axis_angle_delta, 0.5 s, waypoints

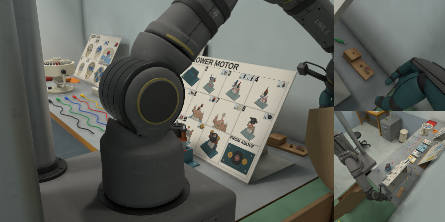R 584 -3 142, -12 19 -98, 96 28 -6, 16, tips 13 19 104, 13 59 105, 5 37 63. Base. Camera -175 -393 411, 55 77 -30, 81 -58 -1

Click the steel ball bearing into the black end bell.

position: 6.8 5.8 -7.3; rotation: 0.95 0.05 -0.29 16.9; gripper: 1.5; thumb: 0.0 0.0 0.0; index: 0.0 0.0 0.0; middle: 0.1 0.0 0.0
base: 0.0 0.0 0.0
